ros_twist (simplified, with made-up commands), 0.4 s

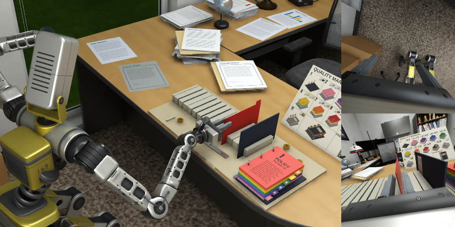R 611 -408 866, 97 -22 0, -22 -97 0, 22. L 309 331 919, 0 0 -100, 0 -100 0, 110. Base. Camera -665 -1153 1972, 62 51 -59, 65 -76 2

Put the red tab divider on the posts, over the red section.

right_twist: {linear: {x: 0.000, y: 0.000, z: 0.000}, angular: {x: 0.00, y: 0.00, z: 0.00}}
right_gripper: {position: 0.000}
left_twist: {linear: {x: 0.000, y: 0.000, z: 0.000}, angular: {x: 0.00, y: 0.00, z: 0.00}}
left_gripper: {position: 0.110}
cmd_vel: {linear: {x: 0.000, y: 0.000}, angular: {z: 0.000}}
